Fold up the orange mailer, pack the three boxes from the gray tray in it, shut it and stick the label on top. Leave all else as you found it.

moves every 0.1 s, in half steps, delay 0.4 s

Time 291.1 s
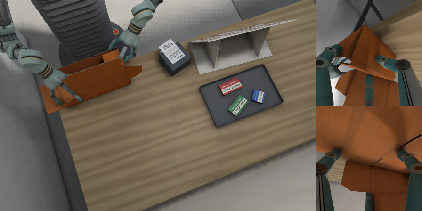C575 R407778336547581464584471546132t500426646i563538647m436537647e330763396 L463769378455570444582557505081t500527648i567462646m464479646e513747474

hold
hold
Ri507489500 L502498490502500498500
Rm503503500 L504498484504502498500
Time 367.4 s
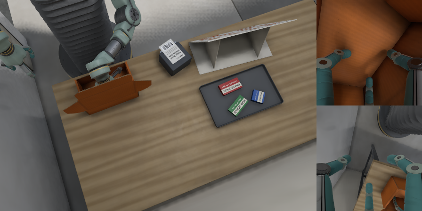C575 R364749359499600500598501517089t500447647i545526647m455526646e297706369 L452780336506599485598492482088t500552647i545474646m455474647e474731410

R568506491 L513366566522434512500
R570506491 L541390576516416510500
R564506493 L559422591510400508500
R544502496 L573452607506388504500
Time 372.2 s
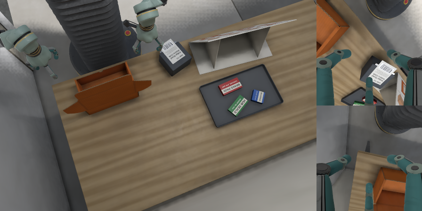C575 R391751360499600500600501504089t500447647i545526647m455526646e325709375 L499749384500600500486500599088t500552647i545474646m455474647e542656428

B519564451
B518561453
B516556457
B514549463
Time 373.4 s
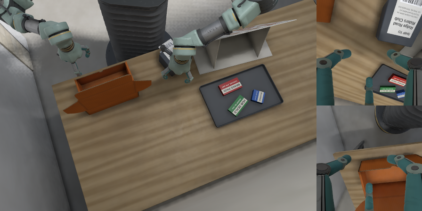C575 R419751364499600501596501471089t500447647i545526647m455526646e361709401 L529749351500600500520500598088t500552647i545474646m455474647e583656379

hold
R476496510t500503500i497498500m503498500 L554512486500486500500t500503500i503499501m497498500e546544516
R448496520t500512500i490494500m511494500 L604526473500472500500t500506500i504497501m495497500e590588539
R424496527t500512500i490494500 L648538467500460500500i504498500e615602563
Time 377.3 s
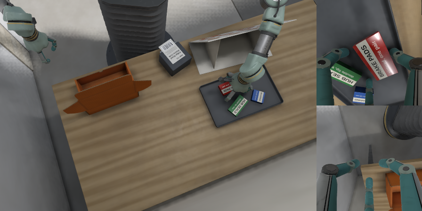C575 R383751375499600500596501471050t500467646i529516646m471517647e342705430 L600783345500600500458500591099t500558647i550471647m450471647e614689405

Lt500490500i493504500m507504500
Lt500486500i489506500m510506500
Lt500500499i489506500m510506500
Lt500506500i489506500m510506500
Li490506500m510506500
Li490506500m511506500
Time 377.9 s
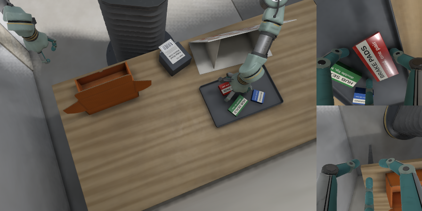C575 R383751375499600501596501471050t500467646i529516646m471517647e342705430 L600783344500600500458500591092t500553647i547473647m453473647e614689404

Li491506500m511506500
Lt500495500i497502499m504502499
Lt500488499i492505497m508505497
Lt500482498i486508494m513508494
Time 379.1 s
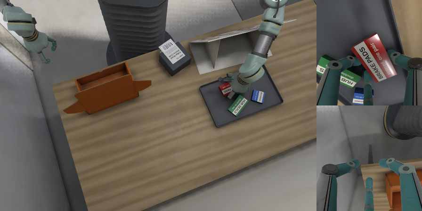C575 R384751375499600501596501471050t500467646i529516646m471517647e342705430 L600783344500600500458500591051t500551647i519484644m480484644e614689404

R498498502 L500410502m502511497
L498434502
Li499512498m501511498
L500486502
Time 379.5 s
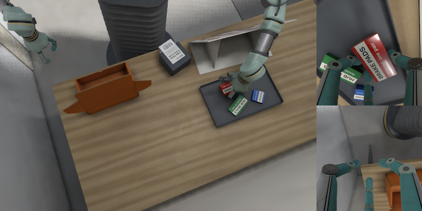C575 R384751375499600501596501471050t500467646i529516646m471517647e342705430 L600777344500600500458500591051t500551647i520485644m480485644e615686406

Lm500511498
hold
L490494504500504500500i500512497m499512498
L442478504500518500500
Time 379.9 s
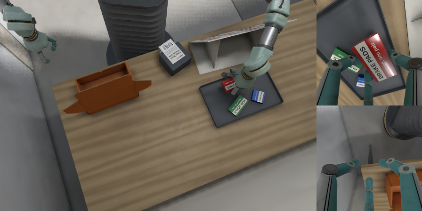C575 R383751375499600501596501471050t500467646i529516646m471517647e342705430 L599769344500600500458500591052t500552647i520485645m480485644e616684408

L386462501500536500500
L342446499500548500500i501512498m499511498e464468444
L324442498500554500500e451460428
L318442506500556500500
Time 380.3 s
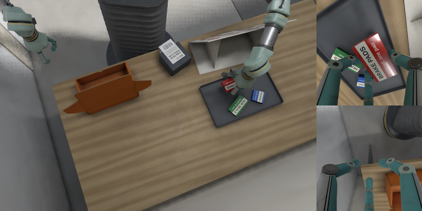C575 R383751375499600501596501471050t500467646i529516646m471517647e342705430 L598768344500600500460500592052t500552647i520486644m480486644e616683408

L318446516500558500500i492507496m508507496
L322454536502558500500
L326462553502558500500
L327474571502556500500
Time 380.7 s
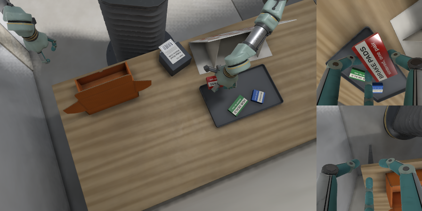C575 R383751375499600501596501471050t500467646i529516646m471517647e342705430 L571760343500600500488500599052t500552647i520486644m480486644e609678398

L329480581500556502500
L331482585500556502500
L331484583500558502500
L327486567502558500500
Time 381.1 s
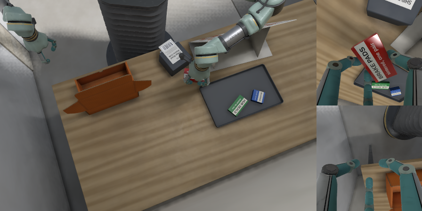C575 R383751375499600501596501471050t500467646i529516646m471517647e342705430 L542754350501600500520500598051t500551647i518484644m481484644e598672386

L322490544502558502500i495510497m505509497
L318494512502558502500
L316498486500558502500
L316500468500558502500
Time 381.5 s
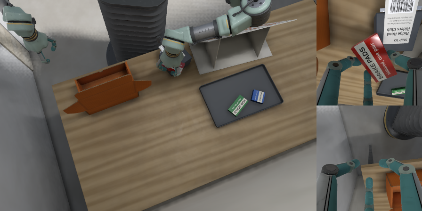C575 R383751375499600501596501471050t500467646i529516646m471517647e342705430 L510752363501600500554500584050t500551647i518484644m481484644e579668373

L318500460500556502500
L318500456500556502500
L330500459498554502500
L378498471498540502500
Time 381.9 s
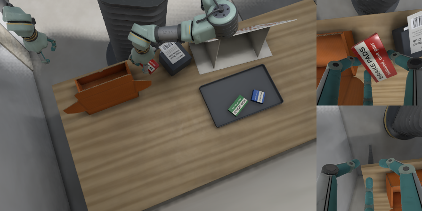C575 R383751375499600501596501471050t500467646i529516646m471517647e342705430 L480752361501600500578499562050t500551647i518484644m481484644e550669362

L434498485
L480496494
hold
hold
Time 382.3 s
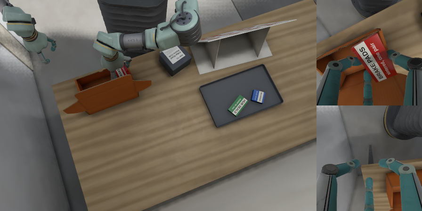C575 R383751375499600501596501471050t500467646i529516646m471517647e342705430 L456752355500600501591499540050t500551647i518484644m481484644e524675360

hold
Li495511496m505510496
hold
Li494509497m506508497
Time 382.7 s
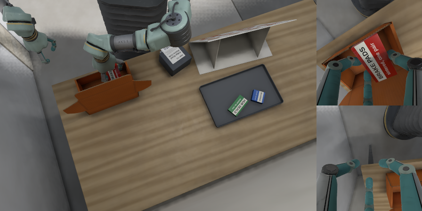C575 R383751375499600501596501471050t500467646i529516646m471517647e342705430 L453752354500600500593500537050t500551647i518484644m481484644e521675361

L504496502
hold
hold
hold
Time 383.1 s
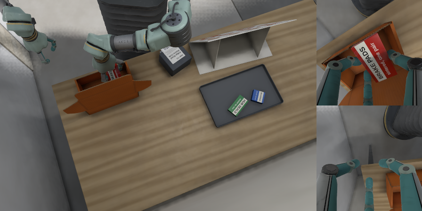C575 R383751375499600501596501471050t500467646i529516646m471517647e342705430 L453752354500600500593500537050t500551647i518484644m481484644e521675361

L510518472
L516542446
L518574446
L512598466
L508612488
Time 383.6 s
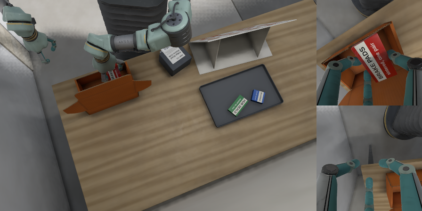C575 R383751375499600500596501471050t500467646i529516646m471517647e342705430 L453753353500600500593500537050t500551647i518484644m482484644e521676361

L504614500
L502590502
L502562504
L502540502
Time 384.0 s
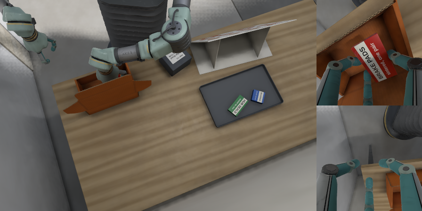C575 R383751375499600501596501471050t500467646i529516646m471517647e342705430 L455767346500600500593500537050t500551647i518484644m482484644e522688360

L502528502
L502518502
hold
hold
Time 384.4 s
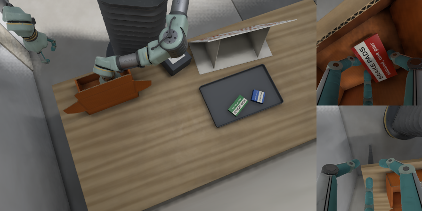C575 R383751375499600501596501471050t500467646i529516646m471517647e342705430 L455780346500600500593500537050t500551647i518484644m482484644e520697361

hold
Li494509496m505509497
hold
hold
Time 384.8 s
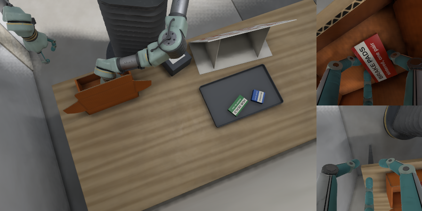C575 R383751375499600501596501471050t500467646i529516646m471517647e342705430 L455783346500600500593500537050t500551647i518484644m482484644e520700361

Lt500487499i496506498m504506498
Lt500496499i499502499m501502499
Lt500501500i501500500m499500500
Lt500502500i502499500m498499500
Lt500503500i503499500m497499500
Lt500504500i504498500m496498500
Lt500511500i521491502m479491502
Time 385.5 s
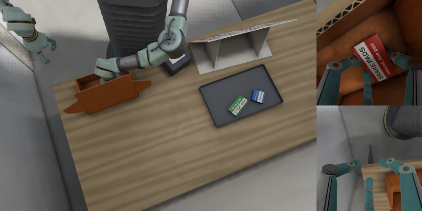C575 R383751375499600501596501471050t500467646i529516646m471517647e342705430 L455783346500600500593500537053t500553647i518483644m481483644e520700361

Li525490502m476490502
Lt500504500i522492502m479492502
Lt500497500
Lt500494500m495499500
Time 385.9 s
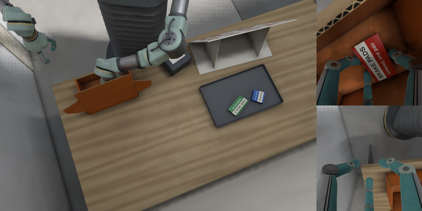C575 R383751375499600501596501471050t500467646i529516646m471517647e342705430 L455783346500600500593500537065t500558647i525480645m474480645e520699361

Lt500494500i502500500
L502488502t500495500
L502442502m499500500
L506388504
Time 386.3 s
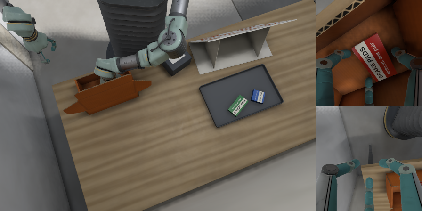C575 R383751375499600501596501471050t500467646i529516646m471517647e342705430 L455783346500600500593500537095t500559647i546472647m454473647e520699361

L518350516
L538344534
L571372563
L605410583502494500500
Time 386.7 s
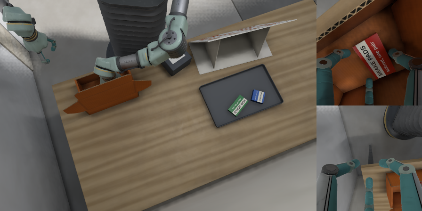C575 R383751375499600501596501471050t500467646i529516646m471517647e342705430 L455776346500600500593500537093t500555647i547473647m453473647e521694361

L637448585502476498500
L657472575502454498500
L670488557502438498500e654468525
L676496544502430500500e660482537
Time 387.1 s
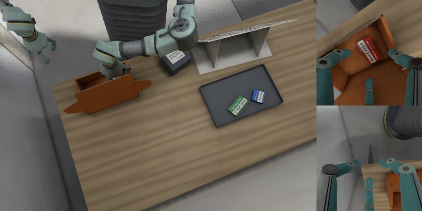C575 R383751375499600500596501471050t500467646i529516646m471517647e342705430 L464754353499600499593501538093t500555647i547473647m453473647e532676360

L680502524502426500500
L680504502502424500500
L674506475502424500500
L668508451502426500500
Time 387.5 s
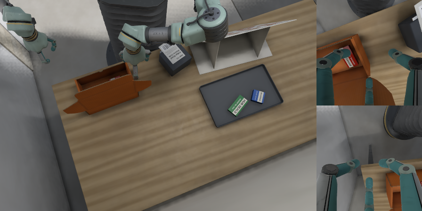C575 R383751375499600500596501471050t500467646i529516646m471517647e342705430 L490751363500600499578501563093t500555647i547473647m453473647e557669363

L665510433500428498500
L663512425500428498500
L663514423500428498500
L663518425500428498500
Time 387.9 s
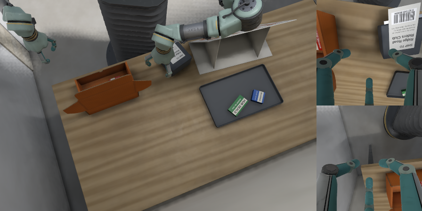C575 R383751375499600500596501471050t500467646i529516646m471517647e342705430 L521752360499600500541500591093t500555647i547473647m453473647e583669375

L663522429500428500500
L663528433500428500500
L663534437500428500500
L665538437498430498500
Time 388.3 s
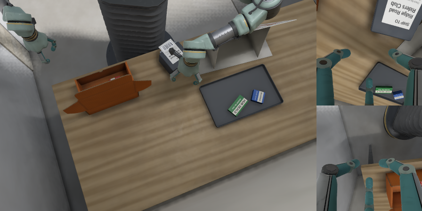C575 R383751375499600501596501471050t500467646i529516646m471517647e342705430 L548755347500600500501500600093t500555647i547473647m453473647e599672387

L665538439498430498500
L665540441498430498500
L665538441500428498500
L654536445498432498500
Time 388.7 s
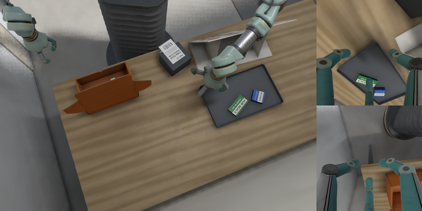C575 R383751375499600500596501471050t500467646i529516646m471517647e342705430 L571760337499600501466499594093t500555647i547473647m453473647e606677394

L610524459498452498500
R500498502 L560512479498474498500
hold
hold
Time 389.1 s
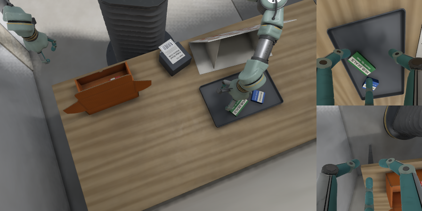C575 R383751375499600500596501471050t500467646i529516646m471517647e342705430 L598767328499600501432499573093t500555647i547473647m453473647e606683393

hold
hold
L504514500i499501500m502501500
L510530498t500495500i494504500m507504500
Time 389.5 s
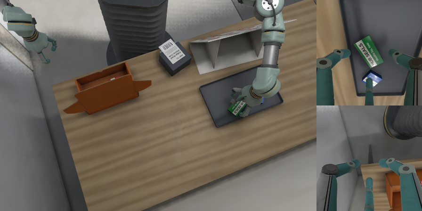C575 R383751375499600501596501471050t500467646i529516646m471517647e342705430 L606769325500600500424499565093t500555647i547473647m453473647e604685391

L514544498t500497500i498501500m503501500
L514546498t500497500i496502500m504502500
L510544500i501499500m499499500
L506538502
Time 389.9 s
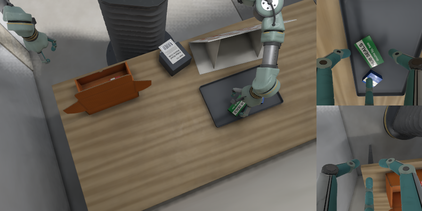C575 R383751375499600501596501471050t500467646i529516646m471517647e342705430 L606771325500600500424500565090t500554647i546474647m455474647e604687391

L502534502
L500532502
L498522502
hold
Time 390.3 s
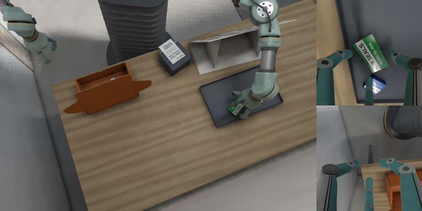C575 R383751375499600501596501471050t500467646i529516646m471517647e342705430 L608779324500600500424500565086t500552647i544475647m457475647e602692389

hold
L500500504
hold
hold
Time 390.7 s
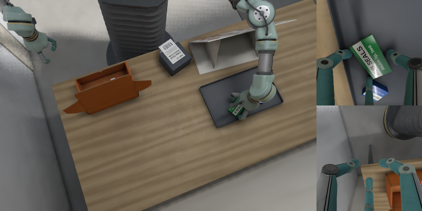C575 R383751375499600500596501471050t500467646i529516646m471517647e342705430 L608783324500600500424500565086t500551647i544475647m456474647e601694388

Lt500492500i493504500m507504500
Lt500488500i490506500m510506500
Lt500488500i490506500m510506500
Lt500488500i489506500m510506500
Lt500501500i501499500m510507500
Lt500496499i497503499m503503499
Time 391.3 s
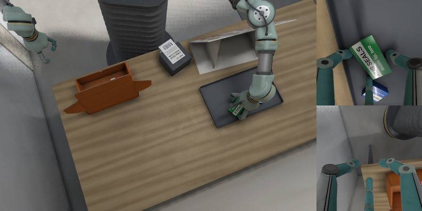C575 R383751375499600501596501471050t500467646i529516646m471517647e342705430 L608783324500600500424500565072t500543647i539478647m462478647e601694388

Lt500490497i491507497m507507497
Lt500483496i485511496m511509496
Lt500483496i485511496m513511496
Lt500483496i491511497m509511497
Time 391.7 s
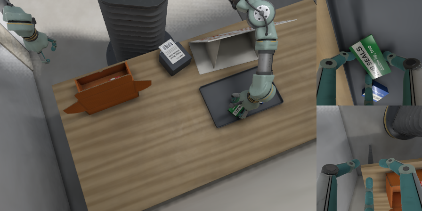C575 R383751375499600501596501471050t500467646i529516646m471517647e342705430 L608783324500600500424500565067t500544647i536478647m468479647e601694388

L500490502t500484496i496511497m504511497e494492494
L500478502i499512498m502512498
L500450500
L500414502i500512498m500512498
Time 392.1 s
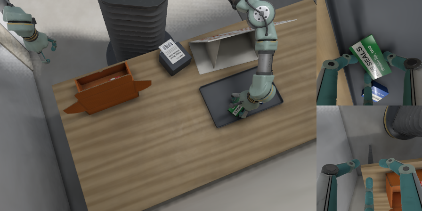C575 R383751375499600501596501471050t500467646i529516646m471517647e342705430 L608783324500600500424500565055t500542647i525480645m475480645e601694388

L498408504
L498434504i501512498m500512498
hold
L500488502i502512499m499512499
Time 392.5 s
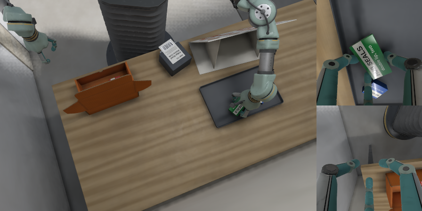C575 R383751375499600501596501471050t500467646i529516646m471517647e342705430 L608777324500600500424500565055t500543647i526481645m474481645e602690389

hold
Li502512499m497513499
hold
hold
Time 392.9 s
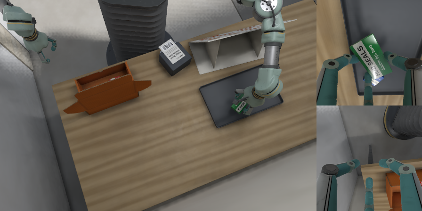C575 R383751375499600501596501471050t500467646i529516646m471517647e342705430 L608769324500600500424500565056t500544647i527482645m474482645e604686391

L498496504
hold
L498496504
hold
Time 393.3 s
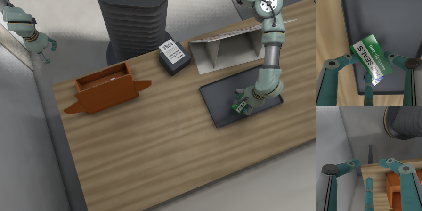C575 R383751375499600501596501471050t500467646i529516646m471517647e342705430 L608769324500600500424500565056t500544647i526483645m474483645e604686391

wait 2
L450482520500518500500
L402470537500534500500
L360458553500548500500e518460524
L345454561500552500500i492506497m508507497e510460516
L339454563500554500500e498460502
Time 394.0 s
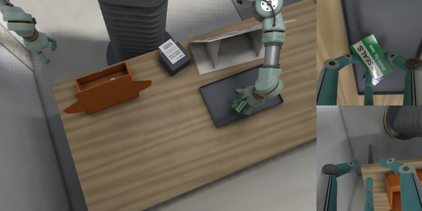C575 R383751375499600501596501471050t500467646i529516646m471517647e342705430 L607769325500600500425500566056t500544647i526483645m474483645e604685391

L339454565500554500500
L337456565500556502500i494509497m507509497
L339458567502556502500i497510498m506511497
L341464571502556502500
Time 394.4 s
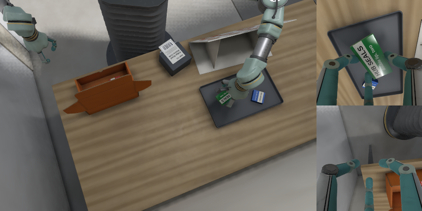C575 R383751375499600501596501471050t500467646i529516646m471517647e342705430 L583762333500600500446500584055t500543647i525481645m475481645e607679395

L341470575502556500500
L343478579500554500500m505512497
L343480581500554500500
L343484581500554502500
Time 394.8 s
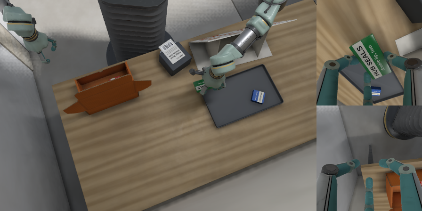C575 R383751375499600501596501471050t500467646i529516646m471517647e342705430 L554756344500600500479500598053t500543647i523481644m476480645e603674391

L343484581502556502500
L339488571502556502500i498510498m504513497
L336488557502558500500
L332492529500558500500
